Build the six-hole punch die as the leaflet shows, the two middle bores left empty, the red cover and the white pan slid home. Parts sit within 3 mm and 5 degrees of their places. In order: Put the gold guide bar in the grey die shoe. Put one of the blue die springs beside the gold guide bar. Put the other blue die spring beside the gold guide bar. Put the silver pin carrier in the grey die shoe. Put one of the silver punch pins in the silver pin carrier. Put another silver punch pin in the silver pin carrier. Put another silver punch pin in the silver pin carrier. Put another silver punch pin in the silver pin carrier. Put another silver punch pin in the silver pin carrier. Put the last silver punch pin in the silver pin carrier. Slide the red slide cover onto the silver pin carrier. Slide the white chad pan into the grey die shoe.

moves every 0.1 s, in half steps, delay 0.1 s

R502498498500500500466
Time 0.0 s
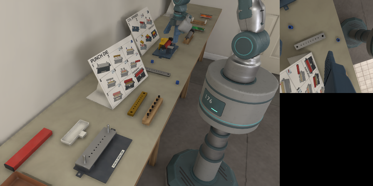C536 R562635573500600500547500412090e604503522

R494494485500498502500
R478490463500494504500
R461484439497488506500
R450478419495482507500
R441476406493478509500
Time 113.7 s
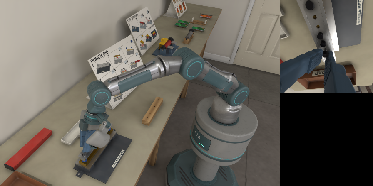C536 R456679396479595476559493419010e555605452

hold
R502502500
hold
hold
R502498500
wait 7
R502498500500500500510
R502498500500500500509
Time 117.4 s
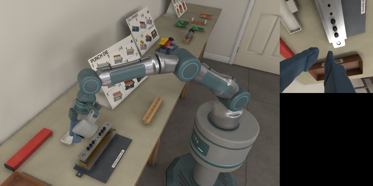C536 R445667398477595478551493415019e550604446

B542545445
B544547443
B544547442
B542546444
B539543449
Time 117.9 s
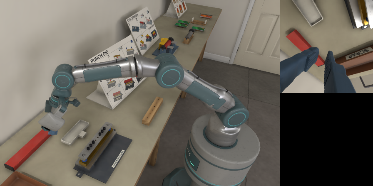C536 R420667408473595483532493406019e533604434

B534538456
B528531463
B521523472
B513514483
B505506493
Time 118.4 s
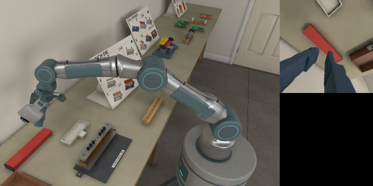C536 R404667418471595487519493402019e518603427

B502507493
B504517484
B508529473
B512540463
B515548455
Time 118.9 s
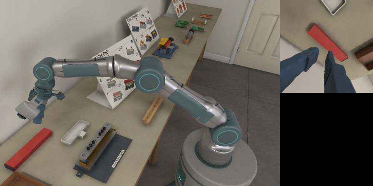C536 R401667422470595489512493401019e515604423

B517555448
B518560444
B519562442
B520561442
B519559445
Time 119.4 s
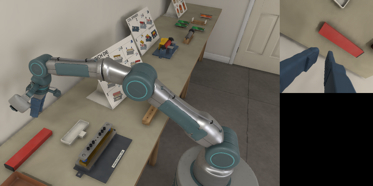C536 R394667432469595496492493401019e507604412

B517554449
B515547456
B512538464
B508528474
B504516485
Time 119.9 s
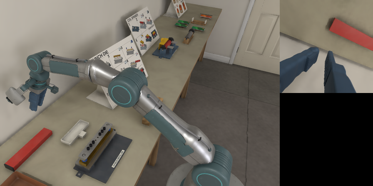C536 R390667443468595501476493403019e497603403

hold
hold
hold
hold
R514514486502474500540
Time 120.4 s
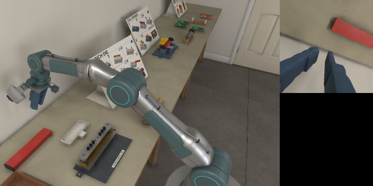C536 R390667444468595501474493404019e496603402

R526528473504448500540
R530532471504434502540
R526530473502428502540
R525530475502426502500
R526528473502426502500
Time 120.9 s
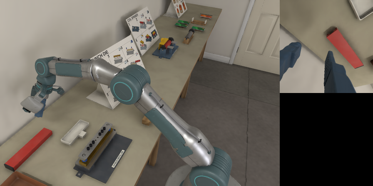C536 R396675438470594487527496404059e499600402

R526526473502426502500
R525526475501428504500
R527528475501428504500
R528530473500432502500
R523526477500450502500
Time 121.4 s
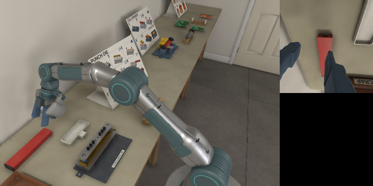C536 R402683431480594471582500443059e497604405

R518518482500468502500
R513506490500484500500
hold
hold
R499520494
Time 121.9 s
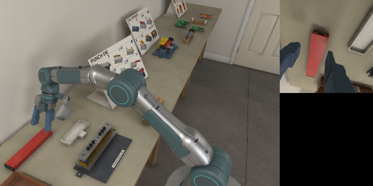C536 R405687428486594468592500461059e496606405

R496540487
R495548489
R499542494
R500534498
R498522500
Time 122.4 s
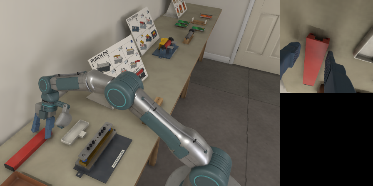C536 R404698426486594468592500461059e494609406

R498508500
hold
hold
R500498500500500500460
R502498500500500500460
R502498498500500500460
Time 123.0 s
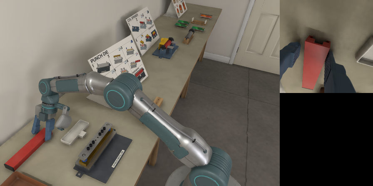C536 R403700427486594468592500461059e493611406

hold
hold
hold
hold
R502498498500500500460
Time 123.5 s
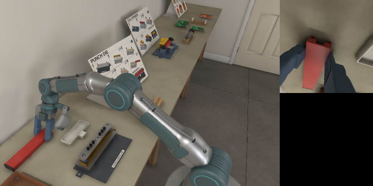C536 R403700427486594468592500461046e493611406

R502498498500500500490
R502498498500500500490
R502498498500500500490
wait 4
R502474498500506500500
R504448499500514500500
R514420498500532502500
R529408496498548502500
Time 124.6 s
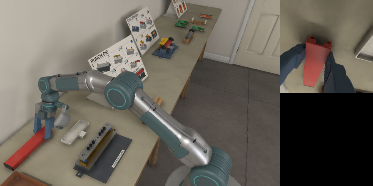C536 R403695427485594469590500456046e494608405

R539410493498554502500
R545424494500556500500
R547436494498556500500
R549442492498556502500
R549448492498558502500
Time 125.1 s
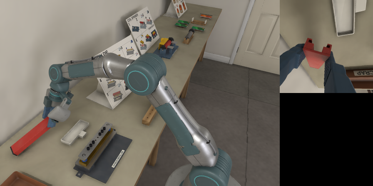C536 R414675425472594480557500418045e512585396

R551452492500558500500
R551456492500556500500
R551458494498556502500
R551460498498556502500
R552462502500558502500
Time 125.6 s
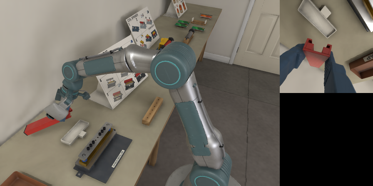C536 R427664424465594498504500400046e530571386

R552464506500558502500
R553464509500556500500
R555468515500556500500
R554470519500558502500
R553472525500558502500
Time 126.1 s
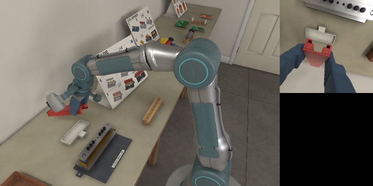C536 R442655426470594517451500413046e543565378

R555474529502558500500
R554480535502558500500
R553484541502556500500
R553486547500556500500
R550490549502558500500
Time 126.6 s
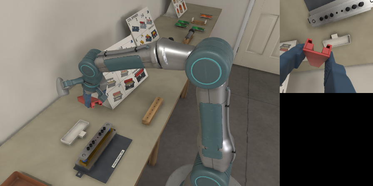C536 R456650434483594530412500452046e548563376

R552502551502558500500
R554514551502558500500
R550534549502558498500
R543556540502558498500
R531576528502554498500
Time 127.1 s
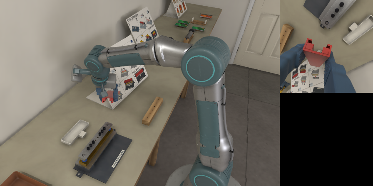C536 R470654448502594533400500506046e546564380

R522586515502548498500
R511580505504530499500
R504566499
R502546496502500500500
R502528496
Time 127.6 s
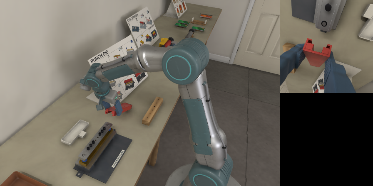C536 R474675452514594532408500540046e535569388

R502512498
R500504498
hold
hold
R513514508496500501500
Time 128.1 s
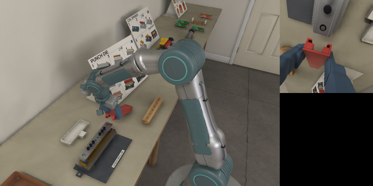C536 R474679452514593533408500540046e533570388

R526530517492500503500
R533540524489500505500
R535542525487500506500
R535542523487502504500
R534540520487502504500
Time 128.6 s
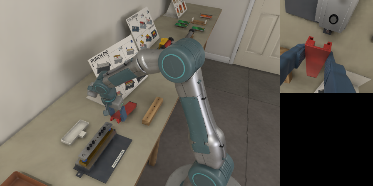C536 R480688457511596527408500539046e534571393

R528538518489500505500
R522536515491500505500
R515526510
R507520505
R502510500
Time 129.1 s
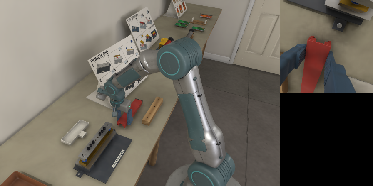C536 R487698462508598519408500540046e534574400

hold
hold
hold
R502500498
R502502498
R500496498
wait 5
R502498498500500500512
hold
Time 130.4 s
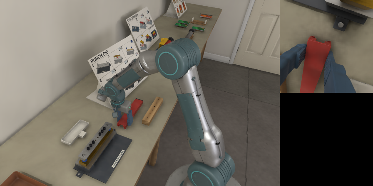C536 R487700462508598519408500540046e533574401

hold
hold
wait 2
R498496500
R498494504
R506492519504500499500
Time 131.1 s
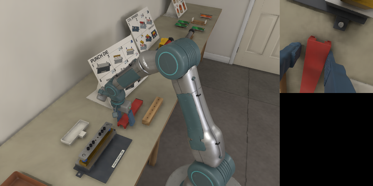C536 R487700462508598519408500540058e533574401

R517494538510500497500
R522496551515502494500
R524498553515502492500
R520500547513500494500
R520500537510500497500
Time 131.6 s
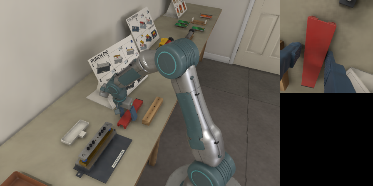C536 R491699473512596527409500541058e533576404

R515502524506500499500
R513504512
hold
hold
hold
